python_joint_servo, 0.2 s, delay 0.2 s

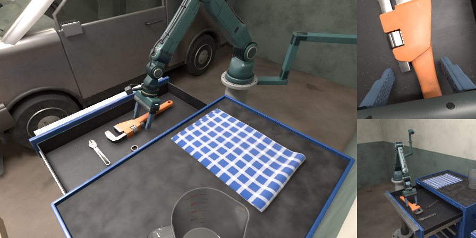R joints 58 40 107 -2 12 -11, 290 -445 23, 22 -29 -93, -73 -68 4, 76. Camera 964 -264 603, -76 -3 -65, -4 100 -1
arm.servo_j([1.008, 0.691, 1.869, -0.029, 0.214, -0.183])
arm.gripper.move(0.076)

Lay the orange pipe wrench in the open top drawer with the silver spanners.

arm.servo_j([1.008, 0.527, 1.821, -0.030, 0.426, -0.177])
